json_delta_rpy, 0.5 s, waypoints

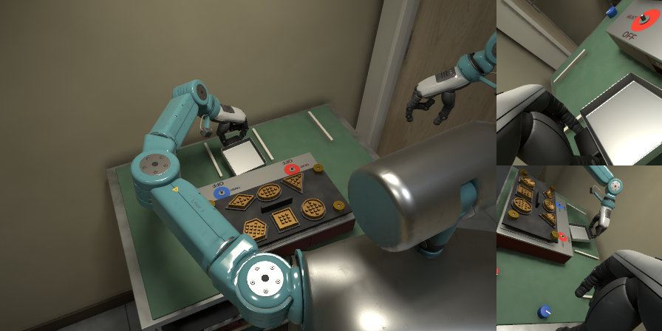R 540 -172 1046, 0 0 -100, 26 97 -1, 29, tips 15 16 124, 15 77 126, 6 43 74. L 660 295 898, 8 4 -100, -44 90 0, 20, tips 15 -22 124, 15 -70 125, 7 -45 63. Base. Camera -178 259 1683, 68 0 -73, -4 -100 -3

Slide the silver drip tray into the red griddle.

{"right": {"position": {"x": -0.4, "y": -0.3, "z": 0.0}, "thumb": {"thumb_x": 0.2, "thumb_y": 0.1, "thumb_z": 0.0}, "middle": {"middle_x": 0.0, "middle_y": 0.1, "middle_z": -0.3}}, "left": {"position": {"x": -0.9, "y": 0.5, "z": -13.0}, "rotation": {"roll": 0.4, "pitch": -0.2, "yaw": -1.0}, "grip": 0.05, "thumb": {"thumb_x": 4.2, "thumb_y": -45.0, "thumb_z": -20.0}, "index": {"index_x": 8.8, "index_y": 44.8, "index_z": -23.1}, "middle": {"middle_x": 0.0, "middle_y": -0.1, "middle_z": 0.0}}, "base": {"forward": -0.2, "left": -0.1, "turn_left": 0.0}}
